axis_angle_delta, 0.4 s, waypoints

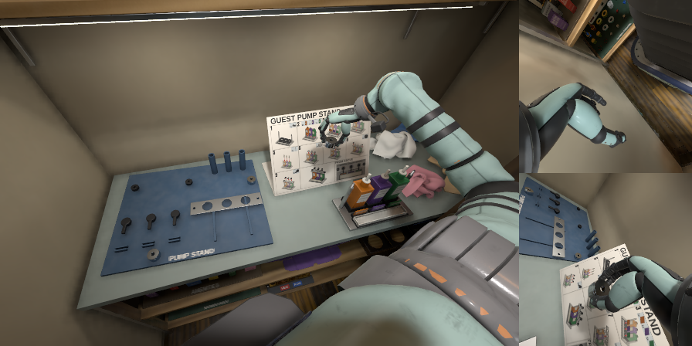R 378 -488 1093, 0 0 -100, 90 43 0, 27, tips 14 19 104, 20 58 106, 5 59 105. L 24 325 612, -48 23 -85, -86 5 50, 39, tips 13 -4 104, 12 -75 105, 6 -36 62. Base. Head -31 46. Camera 75 -46 1482, 57 -36 -74, -52 -85 1

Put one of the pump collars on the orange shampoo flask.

right position: 0.0 0.1 0.0; rotation: -0.92 0.38 0.04 0.1; gripper: 1.2; thumb: 0.0 1.6 -0.4; index: -0.1 -0.9 -0.2; middle: 0.1 -0.7 -0.3
left position: 0.0 0.1 -0.1; gripper: 3.9; index: 0.0 0.0 0.0; middle: 0.0 0.0 0.0
base: -0.8 -0.9 -8.8
